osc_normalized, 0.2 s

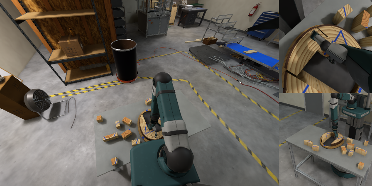R 350 -39 42, 9 -59 -80, -13 79 -60, 0, tips 103 59 59, 22 52 77, 5 52 79. Base. Camera 18 163 976, 65 -8 -76, -12 -99 0

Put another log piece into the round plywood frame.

[0.022, 0.003, 0.082, 0.000, 0.000, 0.000, 1.00, 0.000, 0.000, 0.000, 0.000, 0.000, 0.000, 0.000, 0.000, 0.000, 0.000, 0.000, 0.000]
